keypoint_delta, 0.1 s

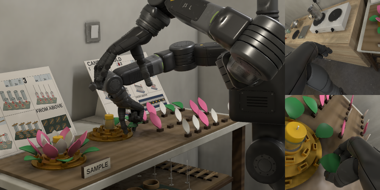R -57 451 1678, 3 100 1, 64 -3 77, 15, tips 15 27 123, 16 68 125, 7 44 65, -10 42 58, -22 41 52. L -48 188 1133, 0 100 0, 100 0 4, 96, tips 15 12 123, 21 -106 124, 4 -106 125, -13 -107 122, -28 -104 102. Base. Camera 504, 0 19 98, 100 3 0

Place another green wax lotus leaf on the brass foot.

R500504500509499511491500489t500505499i500496500m500500500r500499501l500500500 L500500500500500500500500500
